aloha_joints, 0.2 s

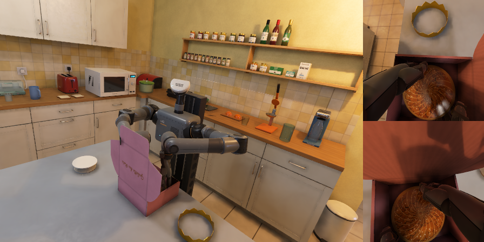R joints 99 12 -74 53 -82 88 -74, 508 215 67, -40 50 -77, 57 -52 -64, 30, tips 62 93 83, 32 135 104, 6 144 110, -21 136 106. L joints 71 95 -62 115 -80 82 -13, 489 231 72, 48 -49 -73, 41 -61 68, 30, tips 62 -93 84, 32 -135 104, 6 -144 110, -21 -135 106. Torso joints 521. Base. Camera 1053 754 677, -76 -55 -34, -62 78 13
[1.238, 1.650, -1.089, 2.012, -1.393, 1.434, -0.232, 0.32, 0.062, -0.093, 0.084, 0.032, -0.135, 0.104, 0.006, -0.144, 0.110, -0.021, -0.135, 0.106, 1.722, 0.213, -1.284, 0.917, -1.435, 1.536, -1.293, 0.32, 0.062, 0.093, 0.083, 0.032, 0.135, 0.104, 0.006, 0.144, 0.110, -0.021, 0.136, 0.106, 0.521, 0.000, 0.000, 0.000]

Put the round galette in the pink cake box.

[1.229, 1.659, -1.088, 2.020, -1.389, 1.403, -0.232, 0.28, 0.063, -0.092, 0.084, 0.031, -0.132, 0.106, 0.006, -0.142, 0.112, -0.021, -0.135, 0.107, 1.720, 0.209, -1.280, 0.918, -1.429, 1.532, -1.292, 0.29, 0.063, 0.093, 0.083, 0.032, 0.133, 0.106, 0.006, 0.142, 0.112, -0.021, 0.138, 0.103, 0.521, 0.000, 0.000, 0.000]
